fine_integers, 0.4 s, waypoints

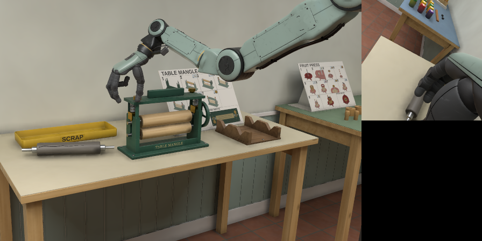R 724 -326 229, 0 0 -100, 90 43 0, 49, tips 24 17 150, 31 86 150, 8 86 150, -14 48 80. Base. Camera 367 1101 558, 11 -96 -27, -99 -12 5
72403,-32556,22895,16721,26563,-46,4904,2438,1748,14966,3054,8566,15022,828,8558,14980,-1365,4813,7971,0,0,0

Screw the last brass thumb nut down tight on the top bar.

72587,-36329,22993,16016,26993,-90,3612,1969,3108,14794,3052,8568,15020,825,8602,14978,-1364,4811,7980,4,0,24
